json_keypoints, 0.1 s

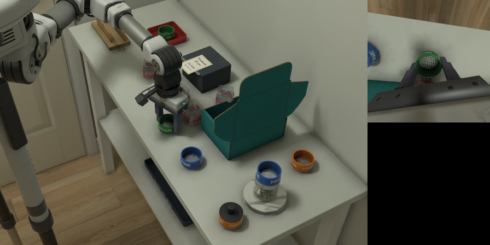R 541 -207 824, 0 0 -100, -3 100 0, 57. Base. Camera -180 -947 1827, 52 49 -70, 68 -73 -1
{"arm": {"points": [541.2, -207.2, 944.1, 542.4, -245.2, 824.0, 540.0, -168.2, 824.3]}, "base": [0.0, 0.0, 0.000]}

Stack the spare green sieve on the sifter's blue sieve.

{"arm": {"points": [541.3, -207.3, 947.6, 542.4, -242.8, 827.5, 540.1, -170.6, 827.8]}, "base": [-0.2, 0.0, 0.000]}
